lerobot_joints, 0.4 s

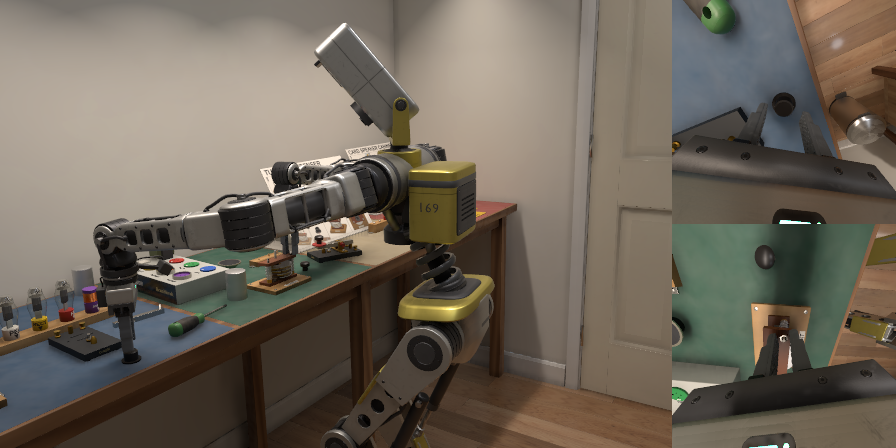R joints 80 15 -79 105 -98 100 169, 366 0 88, 0 0 -100, -99 -16 0, 17. L joints 73 85 -80 81 90 -83 41, 378 555 44, 0 -1 -100, -71 71 -1, 46. Torso joints 345. Base. Camera -539 1303 501, 49 -84 -21, -87 -50 -4
{"right_j1.pos": 79.6, "right_j2.pos": 15.4, "right_j3.pos": -79.4, "right_j4.pos": 105.3, "right_j5.pos": -97.8, "right_j6.pos": 100.3, "right_j7.pos": 169.0, "right_grip.pos": 15, "left_j1.pos": 73.2, "left_j2.pos": 85.0, "left_j3.pos": -80.3, "left_j4.pos": 81.2, "left_j5.pos": 90.1, "left_j6.pos": -82.9, "left_j7.pos": 40.9, "left_grip.pos": 42, "t1.pos": 344.9, "forward.pos": 0.0, "left.pos": 0.0, "turn_left.pos": 0.0}

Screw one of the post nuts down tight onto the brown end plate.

{"right_j1.pos": 80.9, "right_j2.pos": 15.6, "right_j3.pos": -80.8, "right_j4.pos": 105.4, "right_j5.pos": -96.9, "right_j6.pos": 98.9, "right_j7.pos": 132.4, "right_grip.pos": 15, "left_j1.pos": 73.2, "left_j2.pos": 85.0, "left_j3.pos": -80.3, "left_j4.pos": 81.2, "left_j5.pos": 90.1, "left_j6.pos": -82.9, "left_j7.pos": 40.9, "left_grip.pos": 42, "t1.pos": 344.9, "forward.pos": 0.0, "left.pos": 0.0, "turn_left.pos": 0.0}
